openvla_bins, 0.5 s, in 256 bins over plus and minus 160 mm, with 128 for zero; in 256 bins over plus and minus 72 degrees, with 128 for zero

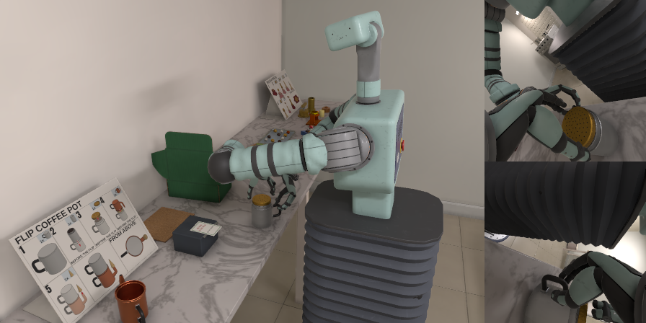R 137 164 1533, -60 80 4, 41 35 -84, 21, tips 13 23 104, 17 56 105, 3 56 105. L 68 119 1487, 3 90 43, -95 16 -25, 76, tips 13 5 104, 18 -83 105, 3 -83 105. Base. Camera 832, -3 -91 -40

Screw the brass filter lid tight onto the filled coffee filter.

128 128 128 128 128 128 65 128 128 128 128 128 128 128 128 128 129 128 128 126 80 107 240 128 128 128 128 128 128 128 128 128 128 128 128
